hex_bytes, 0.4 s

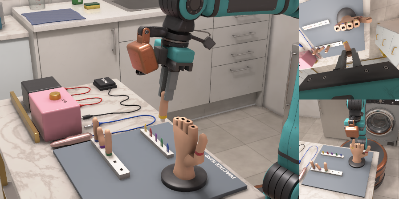R 35 406 959, -16 98 -7, 46 1 -89, 17. Camera 674, 0 40 92, 100 1 0

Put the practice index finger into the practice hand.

9E79D177B800800800FFF
